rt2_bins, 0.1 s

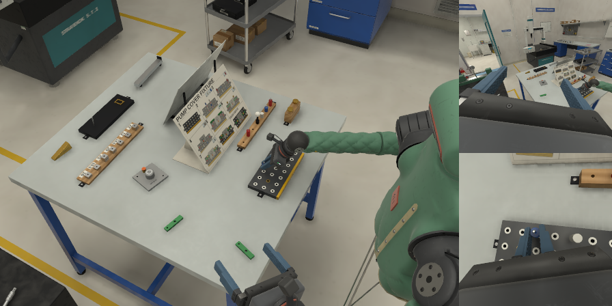R 548 -494 62, 61 -2 -79, -3 -100 0, 16. L 526 306 693, 65 -76 -7, -74 -61 -30, 110. Base. Camera 468 743 1491, 12 -66 -74, -99 -15 -3

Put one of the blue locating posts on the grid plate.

0 128 128 128 128 128 128 254 128 128 128 128 128 128 0 128 128 128
